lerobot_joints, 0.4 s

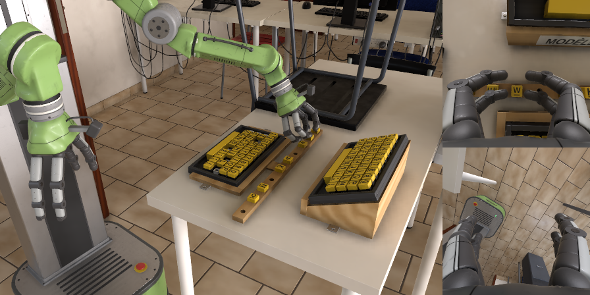R joints 1 0 28 91 108 162 162, 479 -196 210, 1 2 -100, 57 -82 -1, 126, tips 18 -74 147, 18 74 147, -18 74 147, -18 -74 147. L joints 36 15 18 43 35 -54 66, 590 483 50, 56 9 -82, 14 -99 0, 25, tips 18 21 130, 18 -21 130, -18 -21 131, -18 21 131. Torso joints 807. Base. Camera 1111 -470 653, -58 64 -51, 75 66 -4
{"right_j1.pos": 0.6, "right_j2.pos": -0.3, "right_j3.pos": 27.6, "right_j4.pos": 91.1, "right_j5.pos": 108.4, "right_j6.pos": 162.2, "right_j7.pos": 162.4, "right_grip.pos": 100, "right_thumb_x.pos": 18.4, "right_thumb_y.pos": -73.8, "right_thumb_z.pos": 146.7, "right_index_x.pos": 18.4, "right_index_y.pos": 73.7, "right_index_z.pos": 146.7, "right_middle_x.pos": -18.4, "right_middle_y.pos": 73.7, "right_middle_z.pos": 146.7, "right_ring_x.pos": -18.4, "right_ring_y.pos": -73.6, "right_ring_z.pos": 146.7, "left_j1.pos": 35.6, "left_j2.pos": 14.6, "left_j3.pos": 18.2, "left_j4.pos": 43.3, "left_j5.pos": 35.2, "left_j6.pos": -54.1, "left_j7.pos": 66.5, "left_grip.pos": 20, "left_thumb_x.pos": 18.4, "left_thumb_y.pos": 20.6, "left_thumb_z.pos": 130.2, "left_index_x.pos": 18.4, "left_index_y.pos": -20.7, "left_index_z.pos": 130.3, "left_middle_x.pos": -18.4, "left_middle_y.pos": -20.8, "left_middle_z.pos": 131.0, "left_ring_x.pos": -18.4, "left_ring_y.pos": 21.2, "left_ring_z.pos": 130.7, "t1.pos": 807.2, "forward.pos": 0.0, "left.pos": 0.0, "turn_left.pos": 0.0}

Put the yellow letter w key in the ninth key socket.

{"right_j1.pos": 0.5, "right_j2.pos": -0.3, "right_j3.pos": 27.5, "right_j4.pos": 91.1, "right_j5.pos": 108.4, "right_j6.pos": 162.2, "right_j7.pos": 162.4, "right_grip.pos": 100, "right_thumb_x.pos": 18.4, "right_thumb_y.pos": -73.8, "right_thumb_z.pos": 146.7, "right_index_x.pos": 18.4, "right_index_y.pos": 73.6, "right_index_z.pos": 146.7, "right_middle_x.pos": -18.4, "right_middle_y.pos": 73.6, "right_middle_z.pos": 146.7, "right_ring_x.pos": -18.4, "right_ring_y.pos": -73.6, "right_ring_z.pos": 146.7, "left_j1.pos": 35.6, "left_j2.pos": 16.9, "left_j3.pos": 15.8, "left_j4.pos": 40.9, "left_j5.pos": 35.6, "left_j6.pos": -51.3, "left_j7.pos": 64.4, "left_grip.pos": 19, "left_thumb_x.pos": 18.4, "left_thumb_y.pos": 19.1, "left_thumb_z.pos": 130.7, "left_index_x.pos": 18.4, "left_index_y.pos": -19.8, "left_index_z.pos": 130.7, "left_middle_x.pos": -18.4, "left_middle_y.pos": -19.3, "left_middle_z.pos": 131.0, "left_ring_x.pos": -18.4, "left_ring_y.pos": 19.6, "left_ring_z.pos": 130.6, "t1.pos": 807.2, "forward.pos": 0.1, "left.pos": 0.0, "turn_left.pos": 0.0}
